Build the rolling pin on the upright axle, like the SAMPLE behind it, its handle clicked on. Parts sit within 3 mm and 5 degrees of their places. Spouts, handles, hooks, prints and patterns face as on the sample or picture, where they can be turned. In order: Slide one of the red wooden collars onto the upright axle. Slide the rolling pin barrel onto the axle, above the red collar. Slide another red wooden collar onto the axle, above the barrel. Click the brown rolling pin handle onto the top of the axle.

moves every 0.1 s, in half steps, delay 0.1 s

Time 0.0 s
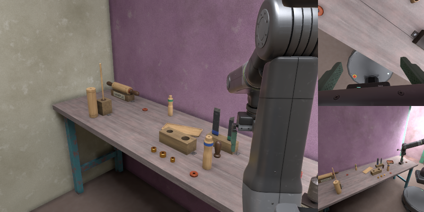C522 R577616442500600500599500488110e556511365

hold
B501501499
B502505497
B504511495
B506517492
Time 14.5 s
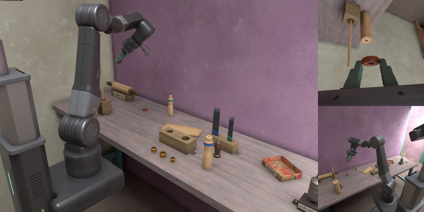C522 R443579612431571515478500402032e438517521

R439498588501488502500
R442500585501488502500
R446502578502490499500
R458502558502492499500
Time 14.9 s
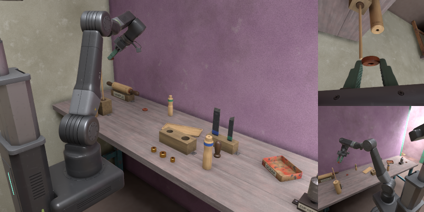C522 R430579631430571509487500401032e437524537

R471498536501494502500
R488496516
hold
hold
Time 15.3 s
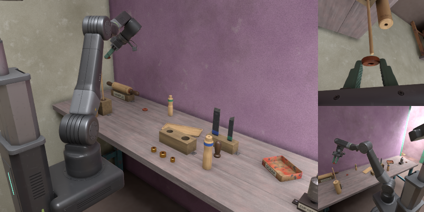C522 R425579639430571506491500400032e436529546

hold
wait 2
R500498494
R502498493
hold
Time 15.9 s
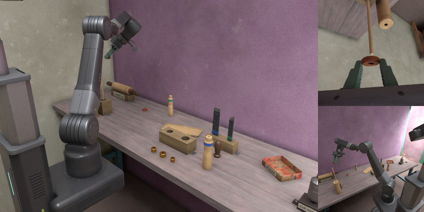C522 R425579639429571506491500400032e436529546

hold
hold
R476504500
R453512501
R443520502
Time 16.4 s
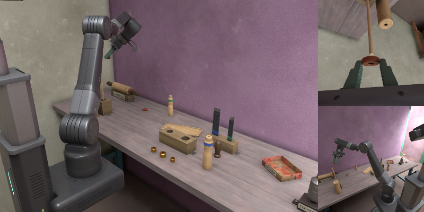C522 R423579639429571507491500400032e435528545

R450524501
R470526499
R490524498
R500522497
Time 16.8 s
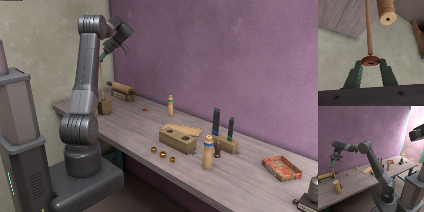C522 R413585639430571506491500400032e431528545

R500524497
R500538497
R500554497
R500568497
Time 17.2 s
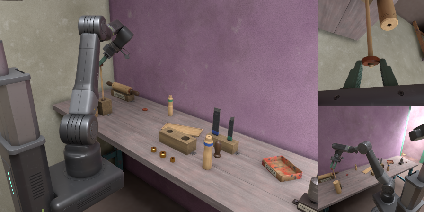C522 R413591639429571507491500400032e431529547

R500580497
R500586497
R500586497
R500586497
